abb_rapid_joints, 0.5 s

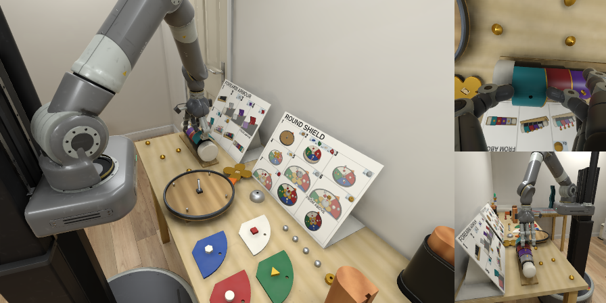R joints -30 40 26 104 -37 46 -45, 413 424 131, 1 3 -100, -20 98 3, 50, tips 0 -38 161, 30 95 176, 0 35 163, -30 95 176. Torso joints 780. Base. Camera 240 -549 657, 25 81 -53, 96 -30 0
MoveAbsJ [-29.8,40.1,25.6,104.1,-36.6,45.8,-44.8], vmax, fine, tool0;
g_MoveTo 49.9;
Set_thumb [0.0,-37.8,160.7];
Set_index [30.3,95.0,176.5];
Set_middle [0.0,35.4,163.3];
Set_ring [-30.3,95.1,176.4];
Set_torso [779.8];
Set_base [0.0,0.0,0.0];

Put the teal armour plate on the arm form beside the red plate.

MoveAbsJ [-30.1,41.1,25.2,103.9,-36.8,45.0,-44.2], vmax, fine, tool0;
g_MoveTo 34.6;
Set_thumb [0.0,-34.1,159.6];
Set_index [30.3,94.6,176.6];
Set_middle [0.0,28.4,160.7];
Set_ring [-30.3,95.4,176.0];
